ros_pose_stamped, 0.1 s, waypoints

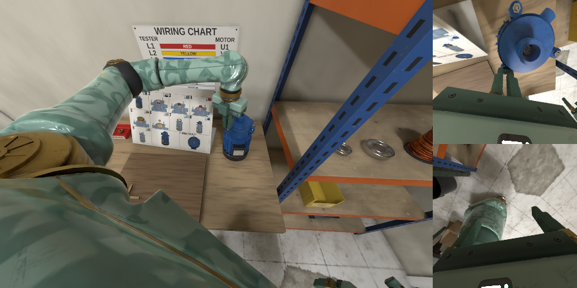R 258 -288 -13, 0 -1 -100, -12 -99 1, 110. L 484 256 212, 0 0 -100, 3 -100 0, 9. Base. Head 36 50. Camera 120 45 593, 52 38 -77, 59 -81 0
right_pose: {position: {x: 0.2579, y: -0.2880, z: -0.0128}, orientation: {x: 0.998, y: -0.059, z: -0.001, w: 0.004}}
right_gripper: {position: 0.1100}
left_pose: {position: {x: 0.4836, y: 0.2561, z: 0.2116}, orientation: {x: 1.000, y: 0.016, z: -0.002, w: 0.001}}
left_gripper: {position: 0.0092}
base: {forward: 0.0000, left: 0.0000, turn_left: 0.000}
head: {pan: 0.630, tilt: 0.873}

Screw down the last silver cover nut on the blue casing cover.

right_pose: {position: {x: 0.2578, y: -0.2880, z: -0.0129}, orientation: {x: 0.998, y: -0.055, z: -0.002, w: 0.006}}
left_pose: {position: {x: 0.4842, y: 0.2575, z: 0.2112}, orientation: {x: 0.958, y: -0.286, z: -0.002, w: 0.001}}
left_gripper: {position: 0.0001}
base: {forward: -0.0004, left: -0.0002, turn_left: 0.000}
head: {pan: 0.636, tilt: 0.872}
